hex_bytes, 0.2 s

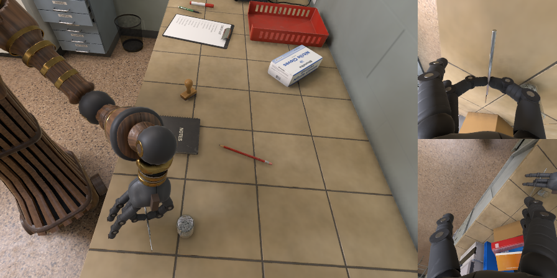R -345 262 9, 0 100 0, 79 0 61, 126, tips 0 -75 145, 23 74 147, 0 74 147, -23 74 147. L -111 595 176, -17 93 -33, 92 27 28, 0, tips 0 11 128, 23 -78 145, 0 -6 130, -23 -78 145. Camera 636, 6 81 58, 100 -8 0

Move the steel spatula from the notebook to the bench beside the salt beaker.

8008008008008008000008008008008008008008008008008008008008087E891F75482A7F4FFF800800800800800800800800800800800800
